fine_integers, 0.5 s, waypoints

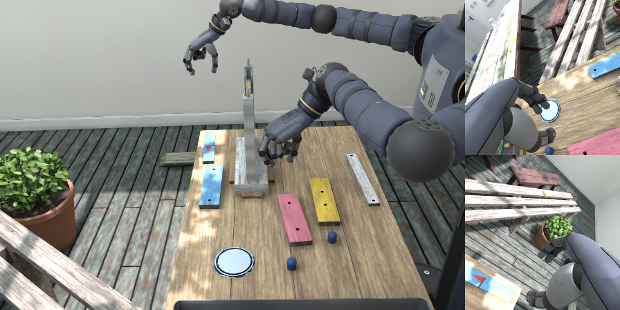R 745 -313 273, 0 0 -100, 100 7 0, 55, tips 15 12 125, 24 82 125, 6 82 125, -10 40 66, -21 40 59. L 501 170 232, 3 -1 -100, -97 -24 -2, 30, tips 15 -24 124, 24 -69 126, 6 -69 125, -9 -40 66, -21 -39 60. Base. Camera 524 1024 779, 9 -84 -53, -100 -7 -5
74485,-31299,27328,-21378,-22997,27,5488,1492,1223,12455,2374,8187,12521,633,8237,12522,-998,4040,6647,-2115,3956,5917,50086,17022,23164,-24693,19288,-433,3011,1486,-2389,12441,2384,-6907,12573,577,-6894,12489,-950,-4032,6596,-2092,-3939,5980,0,0,0

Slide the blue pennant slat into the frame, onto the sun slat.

74577,-31242,7897,-21388,-22999,-42,5485,1504,1194,12456,2375,8168,12573,631,8202,12448,-1001,4043,6663,-2089,3957,5918,50052,17041,23151,-24695,19287,-432,3019,1506,-2453,12448,2389,-6922,12576,575,-6900,12486,-952,-4033,6531,-2157,-3940,5906,3,0,-1
